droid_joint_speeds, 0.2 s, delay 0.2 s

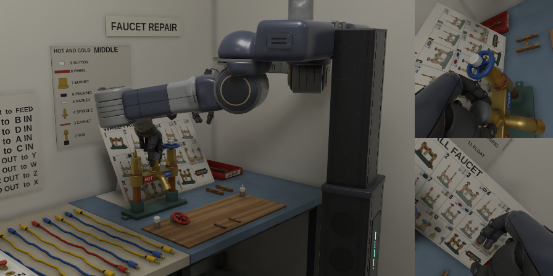R joints 73 94 -86 111 67 -67 51, 490 -305 1092, 0 0 -100, 99 -13 0, 28, tips 15 25 124, 23 68 125, 6 68 125, -10 40 66, -21 39 59. L joints 12 80 -92 68 93 -49 -20, 542 -81 985, 0 0 -100, -33 94 0, 26, tips 15 -26 124, 24 -67 125, 7 -66 125, -10 -41 65, -21 -39 59. Torso joints 651. Base. Camera -394 1158 1380, 50 -84 -20, -86 -51 0

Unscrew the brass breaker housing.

[0.00, 0.00, 0.00, 0.00, 0.00, 0.00, 0.00, 0.71, 0.000, 0.000, 0.000, 0.000, 0.000, 0.000, 0.000, 0.000, 0.000, 0.000, 0.000, 0.000, 0.000, 0.000, 0.000, -0.10, 0.21, -0.31, 0.41, -1.26, -0.08, 2.51, 0.92, 0.007, -0.065, -0.022, -0.007, 0.041, -0.011, -0.005, 0.043, -0.017, 0.000, 0.000, -0.013, -0.001, 0.000, -0.010, 0.000, 0.000, 0.000, 0.00]
